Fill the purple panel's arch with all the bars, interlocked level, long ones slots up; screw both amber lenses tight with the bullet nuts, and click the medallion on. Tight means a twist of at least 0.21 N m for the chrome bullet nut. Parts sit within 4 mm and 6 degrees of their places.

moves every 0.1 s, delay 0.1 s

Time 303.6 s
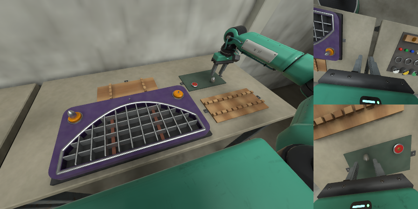C550 R592609399500600500402500481045e634560316 L357562283500600501404500471022e339545199 E483550

hold
R499505499
R498512499
R498516500
R499518500
R500518499
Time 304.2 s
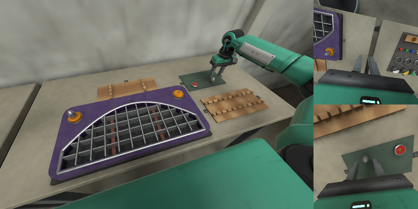C550 R591614399500600500402500481045e634562316 L357562283500600501404500471022e339545199 E483550

R500517498
R500513499
R500510499
R501506500
hold
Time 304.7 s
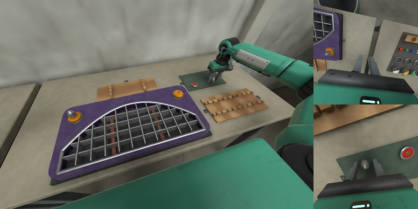C550 R591622399500600500402500481045e634563316 L357562283500600501404500471022e339545199 E483550

R500500499
R500499499500500500475
hold
hold
hold
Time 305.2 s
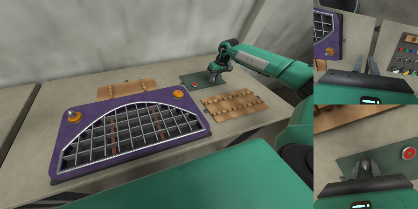C550 R591622399500600500402500481027e634563316 L357562283500600501404500471022e339545199 E483550

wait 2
R500496499500500500490
R500491499
R500480499
R500469498
R498461497500499500500
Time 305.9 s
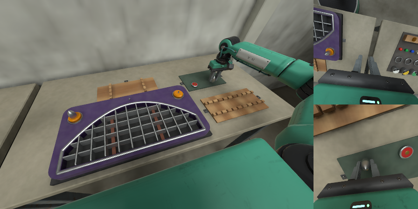C550 R591617399500600500402500481027e634562316 L357562283500600501404500471022e339545199 E483550

R493458495500497500500
R482464490500493500500
R472472486500490500500e495491507
R462482481500487500500e493493508
R454492478500484500500
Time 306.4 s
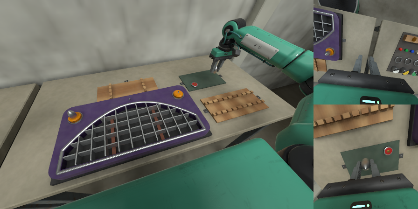C550 R582599395500600501405500470027e633557318 L357562283500600501404500471022e339545199 E483550

R451498476500483500500
R450499476499483500500
R450499475499483500500
R451499476500483500500
R451499476500483501500e479499519
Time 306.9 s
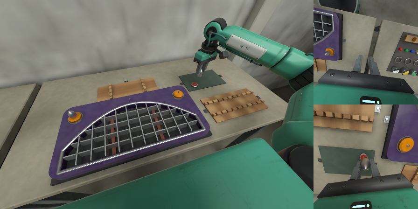C550 R555599383501600500419501442027e625558326 L357563283500600501404500471022e339545199 E483550

R451499476500483501500e476498520
R452499476500484500500e474498521
R454499478500484500500
R461499481500486501500
R471500485500490501500
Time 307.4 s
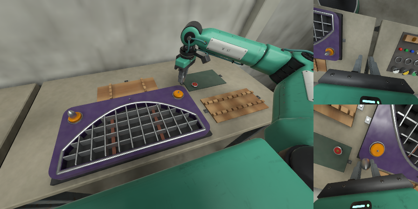C550 R529598371500600500441501420027e612558336 L357562283500600501404500471022e340545199 E483550

R482504490500494500500
R491508495500497500500
R497508498
R500505499500499501500
hold
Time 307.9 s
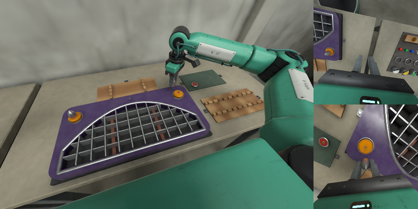C550 R521601368500600500447500415027e609559338 L357562283500600501404500471022e340545199 E483550

R501499499500500500500
R501499499
hold
hold
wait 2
R502499499
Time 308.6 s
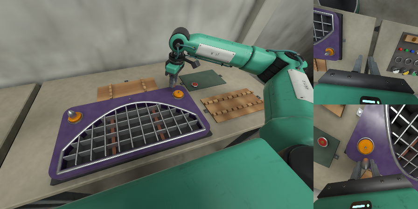C550 R521602368500600500448500415027e609559338 L357562283500600501404500471022e340545199 E483550

hold
hold
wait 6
R506500496
R512502491
R518505485
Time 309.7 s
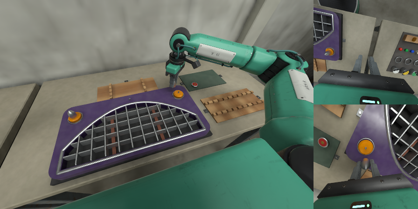C550 R523602367500600500448500415027e611560337 L357562283500600501404500471022e340545199 E483550

R520507483
R514508488
R507509494
R502508498
R501507499
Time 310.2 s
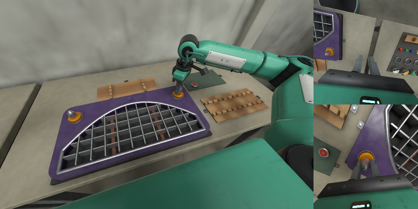C550 R529606361500600500448500415027e617561333 L357562283500600501404500471022e340545199 E483550

R501506500
hold
R502501501
hold
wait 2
R502501501500504500500
